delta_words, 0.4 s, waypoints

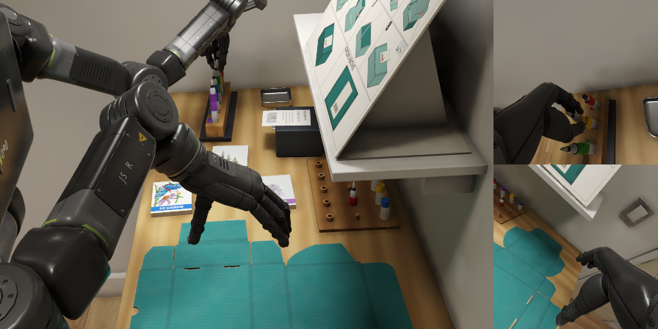R -39 545 681, 0 100 0, 100 0 9, 96, tips 15 -12 123, 21 106 124, 4 106 125, -13 107 122, -28 104 102. L -108 675 1545, 0 100 0, 53 0 -85, 10, tips 15 -33 124, 23 -59 126, 6 -58 125, -10 -42 59, -22 -40 53. Base. Camera 807, -3 54 84, 100 5 0

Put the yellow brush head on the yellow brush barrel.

R right 0 tipaway 0 L down 4 tipaway 0 close 10t501495499i499503499m500502499r500501501l501500501 B500500500
